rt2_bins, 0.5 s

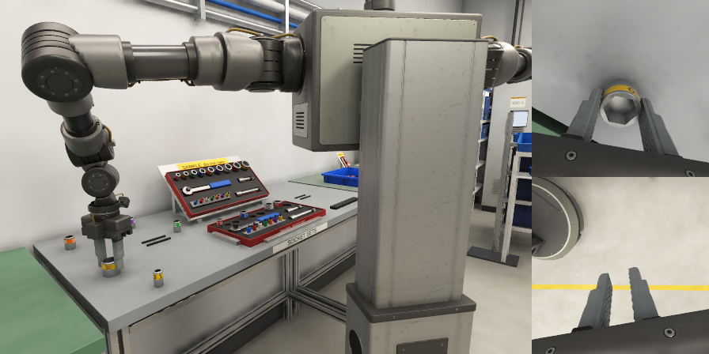R 395 -416 1062, 0 0 -100, 79 -61 0, 21. L 130 635 910, 0 0 -100, -47 -89 0, 41. Base. Camera -654 363 1255, 97 -15 -18, -15 -99 -2

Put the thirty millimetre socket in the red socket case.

0 128 128 128 128 128 128 207 131 124 158 128 128 126 188 128 128 128
